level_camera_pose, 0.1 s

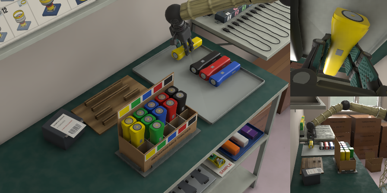R 176 1255 1648, 25 94 24, -69 0 72, 39. Base. Camera 2108, -1 69 72, 100 1 0
R544814662525594524431500572039 B500500500

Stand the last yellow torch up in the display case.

R545804657521595523434496575033
